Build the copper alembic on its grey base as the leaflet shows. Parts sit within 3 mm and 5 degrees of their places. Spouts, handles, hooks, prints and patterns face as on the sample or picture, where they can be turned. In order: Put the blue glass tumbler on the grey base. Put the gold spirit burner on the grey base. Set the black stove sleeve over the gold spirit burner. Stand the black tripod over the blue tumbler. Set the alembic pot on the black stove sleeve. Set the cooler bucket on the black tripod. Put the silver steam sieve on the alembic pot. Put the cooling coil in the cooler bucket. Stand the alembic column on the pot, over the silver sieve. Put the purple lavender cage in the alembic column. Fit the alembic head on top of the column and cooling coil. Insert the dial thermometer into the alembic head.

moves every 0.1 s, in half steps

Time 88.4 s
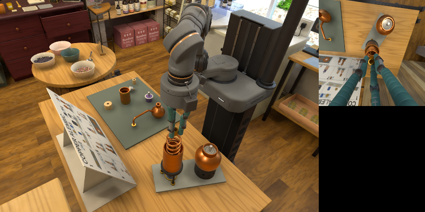C542 R515632368499600500599501487021e531566424

R500532500
R501524502
R501520502
R500520500
R500520500
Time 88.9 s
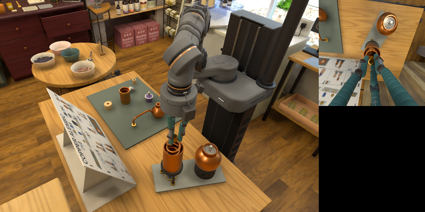C542 R514640368499600499599501487021e530567425

R502520499
R500518500
R501516502
R501510502
hold
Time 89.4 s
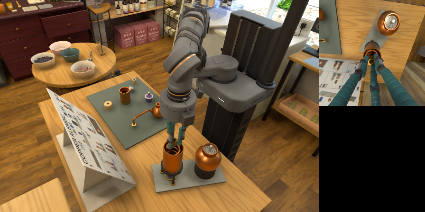C542 R515644368499600500599501488021e530568425

hold
hold
hold
R500502500500500500540
R500502500500500500540
R500502500500500500540
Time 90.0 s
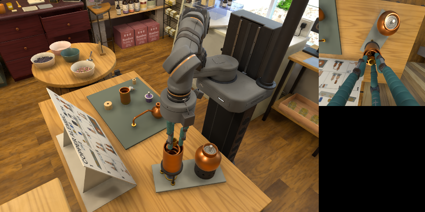C542 R515645368499600500599501488033e530568425

R499500498500500500540
R500498500500500500537
hold
R500500500
hold
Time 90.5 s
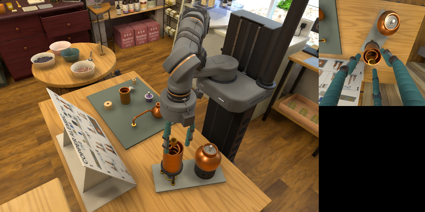C542 R515644368499600500599501488074e530568425

hold
hold
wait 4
R500490500
R500474500
R492466519500504500500
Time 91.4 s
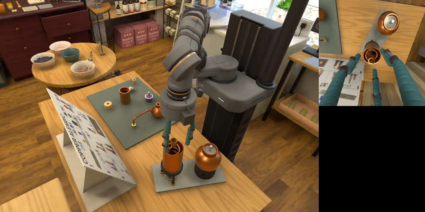C542 R515642368499600500599501488074e530567425

R477470547499512502500
R463482574500518506500
R457498590500522506500
R456512594500522506500
R454520595500524506500
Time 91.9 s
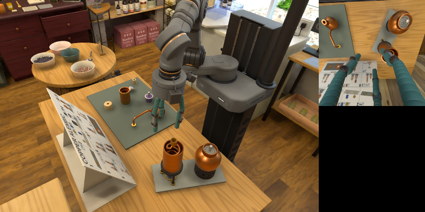C542 R506639387494600499596505472074e529561443

R454522595500524506500
R456522594500522506500
R456524594500522506500
R454524595500522506500
R454524593500524506500
